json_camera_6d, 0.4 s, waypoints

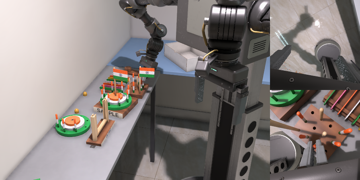R 47 -67 1864, -33 91 24, -54 -39 74, 8. L 196 43 764, 2 88 47, -56 -38 73, 110. Base. Camera 908, -2 -88 -47
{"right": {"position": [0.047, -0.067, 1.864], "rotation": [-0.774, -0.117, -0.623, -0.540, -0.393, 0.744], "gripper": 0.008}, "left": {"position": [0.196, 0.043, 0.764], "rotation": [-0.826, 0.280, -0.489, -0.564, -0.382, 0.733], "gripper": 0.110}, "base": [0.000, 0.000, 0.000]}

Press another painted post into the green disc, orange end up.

{"right": {"position": [0.047, -0.078, 1.859], "rotation": [-0.776, -0.107, -0.621, -0.542, -0.391, 0.744], "gripper": 0.000}, "left": {"position": [0.197, 0.042, 0.764], "rotation": [-0.826, 0.280, -0.489, -0.563, -0.382, 0.733], "gripper": 0.110}, "base": [0.000, 0.000, 0.000]}
